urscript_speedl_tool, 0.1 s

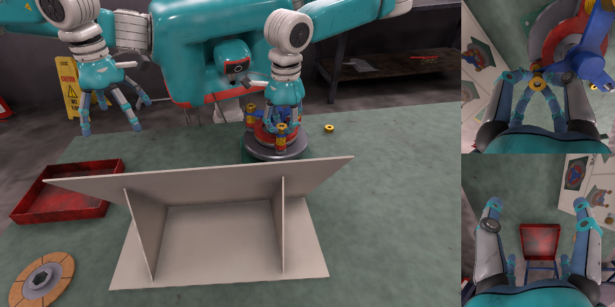R -266 265 465, 0 100 1, -67 1 -74, 126, tips 0 -73 123, 72 0 123, 0 72 123, -72 0 123. L 96 347 500, 1 100 1, -42 0 91, 20, tips 0 18 122, 19 0 122, 0 -16 122, -14 0 122. Base. Camera 490, -6 64 76, 100 9 0

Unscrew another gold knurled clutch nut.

speedl(in_tool([0.000, 0.000, 0.000, 0.00, 0.00, 0.00]), a=5) # right
rq_move(0) # right
set_thumb([0.000, 0.000, 0.000]) # right
set_index([0.000, 0.000, 0.000]) # right
set_middle([0.000, 0.000, 0.000]) # right
set_ring([0.000, 0.000, 0.000]) # right
speedl(in_tool([0.000, 0.000, 0.000, 0.00, -0.02, -2.14]), a=5) # left
rq_move(245) # left
set_thumb([0.000, 0.000, 0.000]) # left
set_index([0.000, 0.000, 0.000]) # left
set_middle([0.000, 0.000, 0.000]) # left
set_ring([0.000, 0.000, 0.000]) # left
set_base([0.000, 0.000, 0.00])
